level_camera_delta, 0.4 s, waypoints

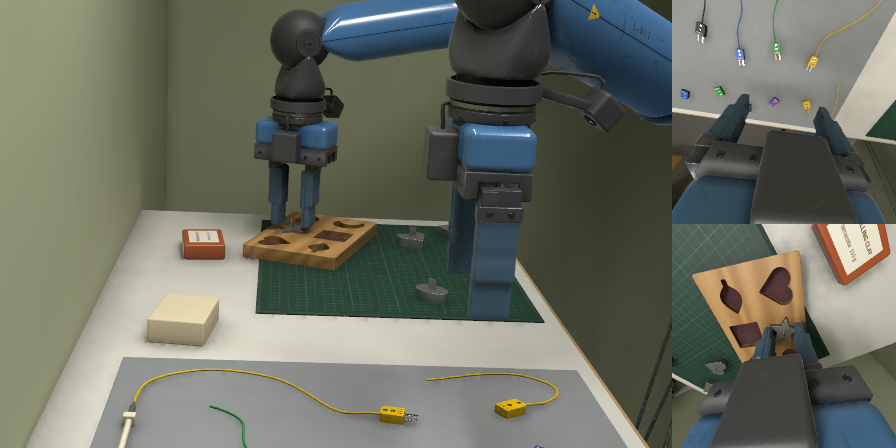R -36 360 1337, 0 100 0, -95 0 31, 30. L 120 252 777, 0 100 0, -5 0 100, 94. Camera 398, 1 27 96, 100 -5 0

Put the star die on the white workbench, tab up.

R500502501500500500470 L500500500
